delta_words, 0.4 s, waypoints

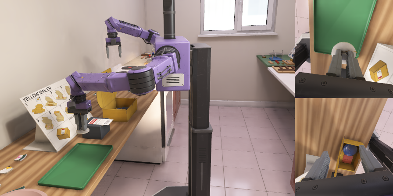R -234 247 1764, 0 100 0, 98 0 20, 70. L -316 463 1085, 0 100 0, -97 0 23, 16. Base. Camera 1439, -1 30 95, 100 5 0

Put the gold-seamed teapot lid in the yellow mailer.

R right 0 L right 62 up 12 away 157 tipaway 0 close 8 B500500500
